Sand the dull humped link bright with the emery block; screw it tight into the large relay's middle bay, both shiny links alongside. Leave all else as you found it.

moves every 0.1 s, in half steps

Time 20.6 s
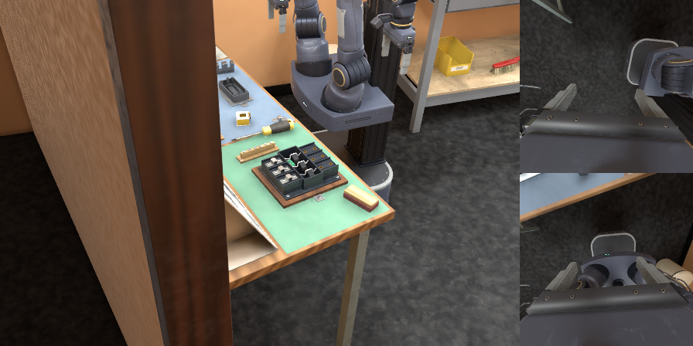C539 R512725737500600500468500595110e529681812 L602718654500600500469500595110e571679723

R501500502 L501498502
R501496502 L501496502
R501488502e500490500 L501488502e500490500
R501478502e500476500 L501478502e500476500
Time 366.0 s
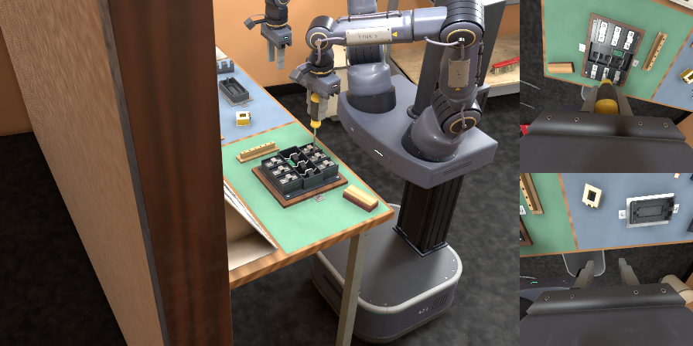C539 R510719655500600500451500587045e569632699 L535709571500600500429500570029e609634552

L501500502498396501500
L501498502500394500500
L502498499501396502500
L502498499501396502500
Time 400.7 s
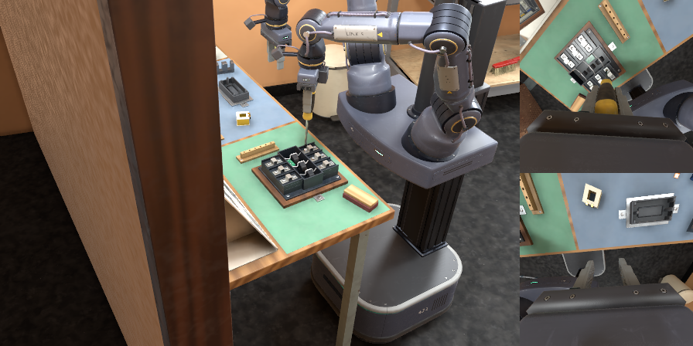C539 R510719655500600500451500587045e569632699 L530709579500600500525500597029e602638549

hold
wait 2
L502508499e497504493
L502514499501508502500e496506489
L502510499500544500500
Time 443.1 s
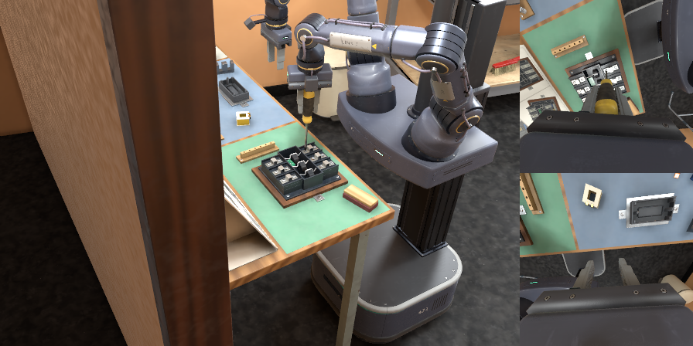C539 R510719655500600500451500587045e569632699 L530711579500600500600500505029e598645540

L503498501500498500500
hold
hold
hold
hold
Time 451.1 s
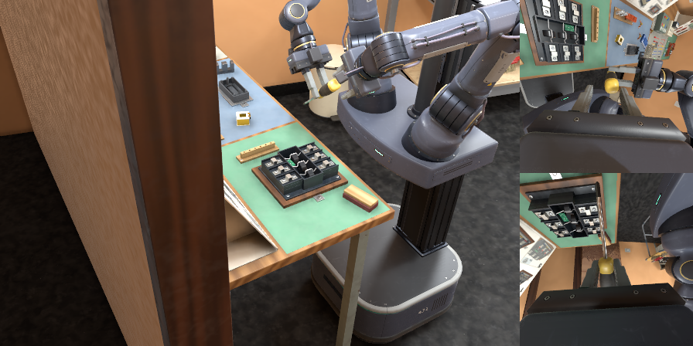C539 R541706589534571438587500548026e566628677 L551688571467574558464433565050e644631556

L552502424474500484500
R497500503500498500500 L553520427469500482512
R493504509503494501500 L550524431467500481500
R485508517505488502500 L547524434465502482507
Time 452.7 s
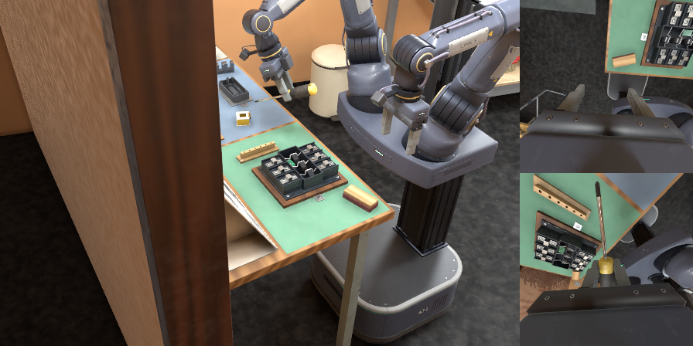C539 R519719607539591486534500594026e555632656 L580701529500600500451500587080e649630563

R471516524504468516500
R473518524504468516500
R473520524502470516500
R472522522502470516500e499504487 L503500501
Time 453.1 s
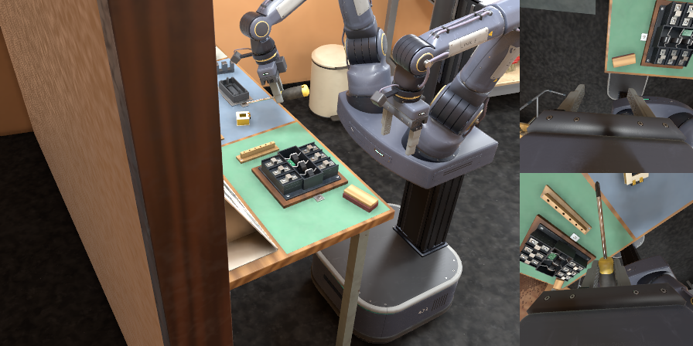C539 R512723612530595497511500599026e553633654 L580701529500600500452500587080e649630563

R474524521502470516500
R475530518500468517500
R477534518498468516500
R480538514498470516500
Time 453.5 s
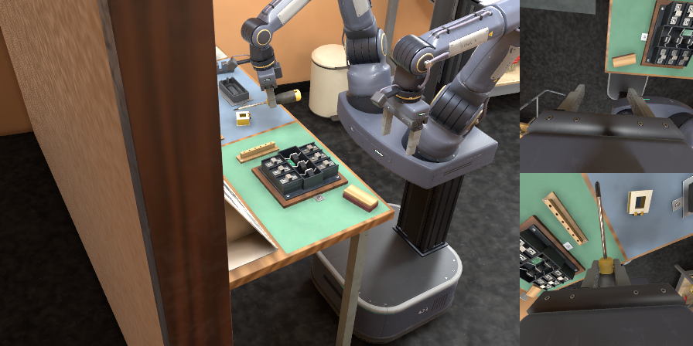C539 R507730616518598502486500599026e553633652 L580701529500600500451500587080e649630563

R485542510498470516500
R488550509498470516500
R491560506495474515500
R495568504495482510500
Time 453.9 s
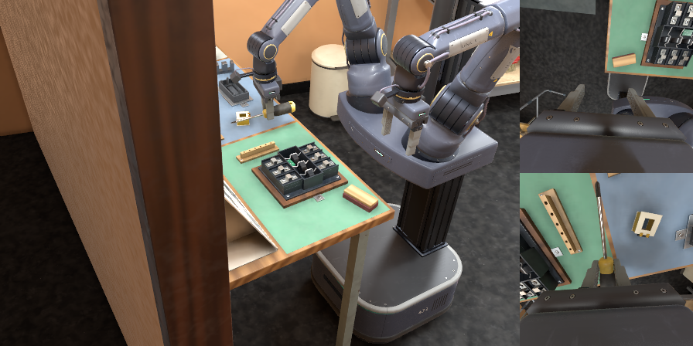C539 R504743617507600502466500594026e551634650 L580701529500600500451500587080e649630563

R499576503
R501570502
R501544502500500500500
R501522502
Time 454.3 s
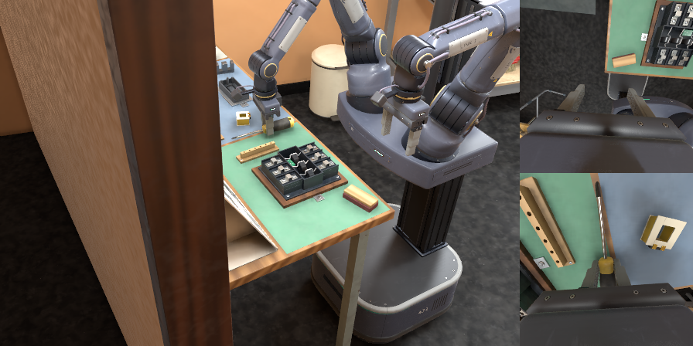C539 R504756617506600503464500593026e545639644 L580701529500600500451500587080e649630563

hold
hold
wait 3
L500498504
hold
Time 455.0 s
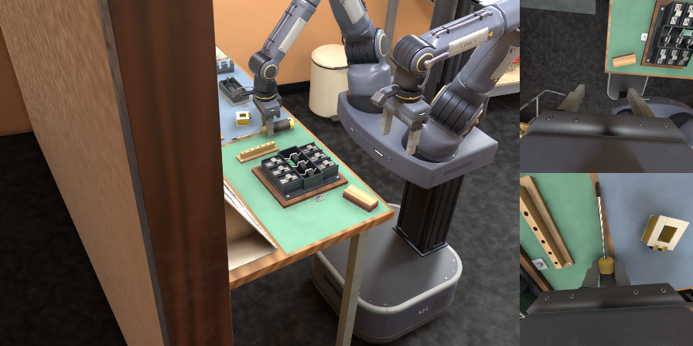C539 R504757617506600503464500593026e544639644 L580701529500600500451500587080e649630563

hold
hold
R503500501
R503502501
R503506501
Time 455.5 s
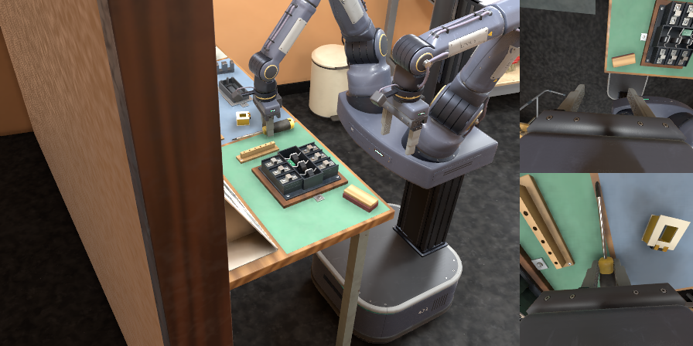C539 R504757617506600503464500593026e544640644 L580701529500600500451500587080e649630563

R501506502
R501506502
R501498502
hold
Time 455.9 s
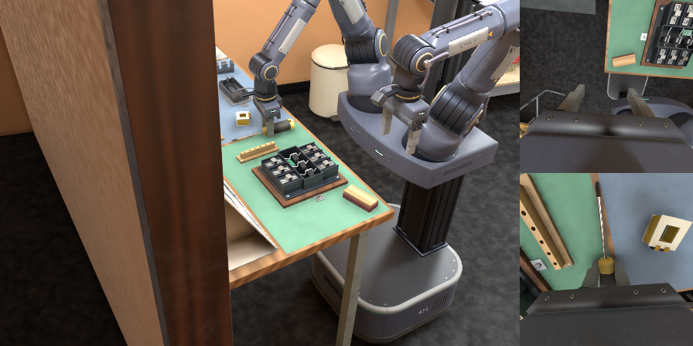C539 R504758617506600502464500593026e544640644 L580701529500600500451500587080e649630563

hold
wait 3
R500500500498500501519
hold
hold
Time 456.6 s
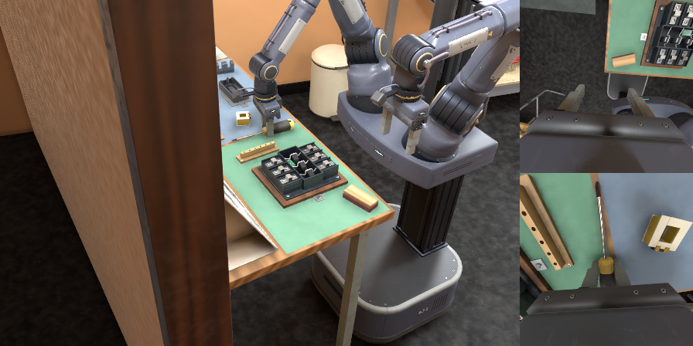C539 R504758617505600502464500593026e544640644 L580701529500600500451500587080e649630563

hold
hold
hold
R501494504
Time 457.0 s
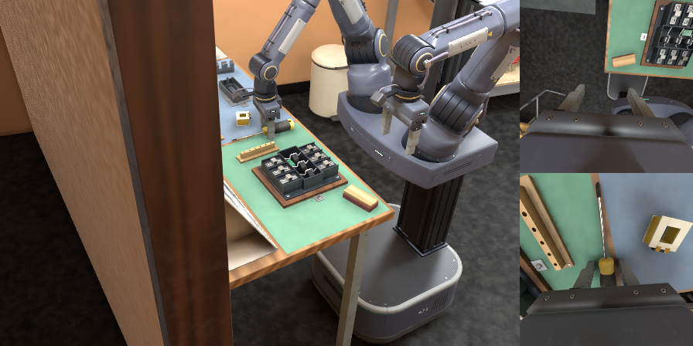C539 R504758617505600502464500593045e544640644 L580701529500600500451500587080e649630563

R501482504
R503466501
R502440499
R501418502500500500517
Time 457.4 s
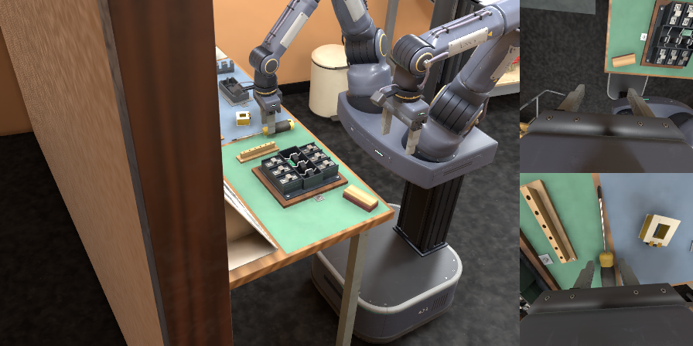C539 R504750617505600502464500593045e547637647 L580701529500600500451500587080e649630563

R501402502
R501398502502500499530
R501402502
R501418502500500500534
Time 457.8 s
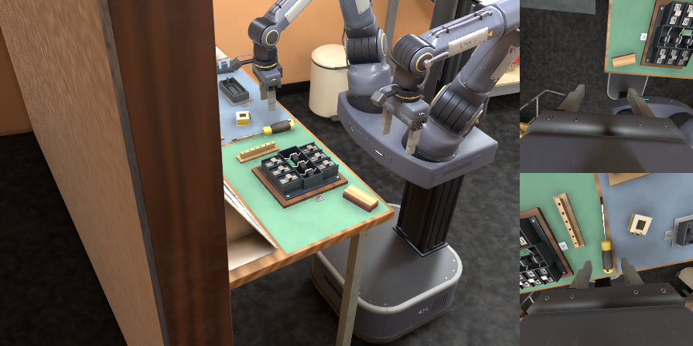C539 R504729617505600502464500593061e555631657 L580701529500600500451500587080e649630563

R501442502
R501466502
hold
hold
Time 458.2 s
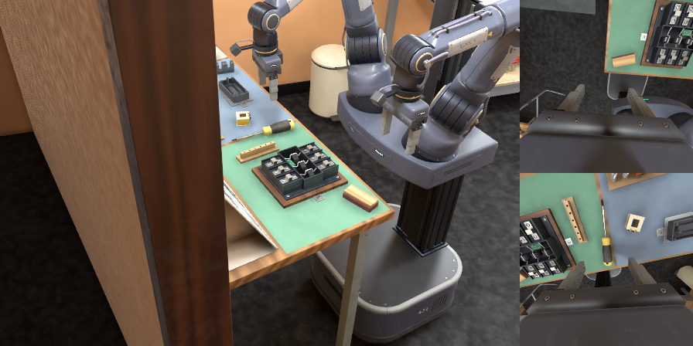C539 R504720617505600502464500593080e557630661 L580701529500600500451500587080e649630563

R503500501
R503498501
hold
hold
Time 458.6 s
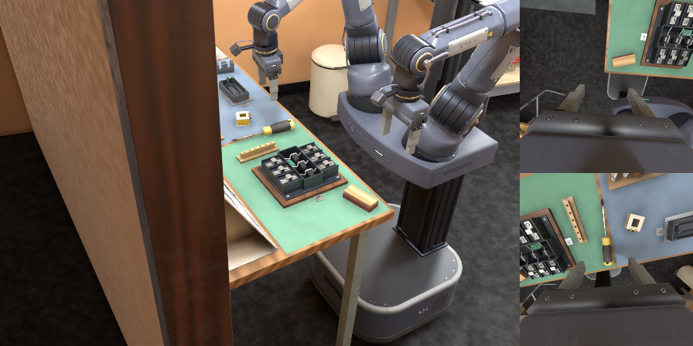C539 R504720617505600502464500593080e557630661 L580701529500600500451500587080e649630563

hold
hold
hold
hold
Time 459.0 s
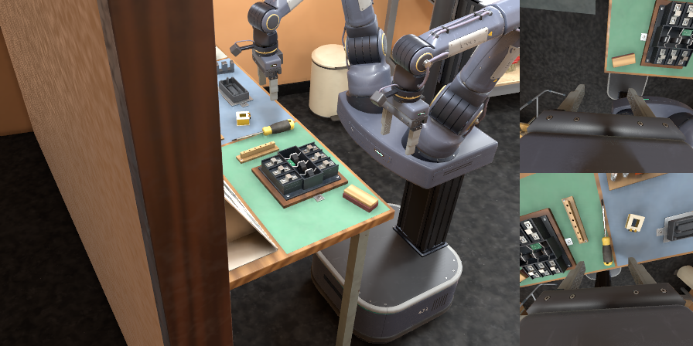C539 R504720617505600502464500593080e557630661 L580701529500600500451500587080e649630563

done
